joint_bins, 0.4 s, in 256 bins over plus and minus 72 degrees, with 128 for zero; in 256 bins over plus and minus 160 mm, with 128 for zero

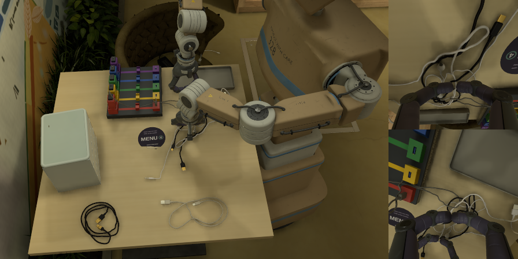R joints 111 14 -110 100 -69 11 -8, 402 -128 82, 6 4 -100, -100 -7 -6, 0, tips 0 -10 127, 0 4 126. L joints 90 0 -96 63 -67 14 -41, 426 -12 30, -10 -36 -93, 96 -27 0, 3, tips 0 13 128, 0 -7 128. Torso joints 398. Base. Camera 685 730 1124, -20 -53 -82, -94 34 1

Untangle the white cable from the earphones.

119 132 134 128 126 119 174 17 128 120 134 128 143 138 128 128 128 128 128 128 128 21 128 134 133 128 114 136 128 128 128 128
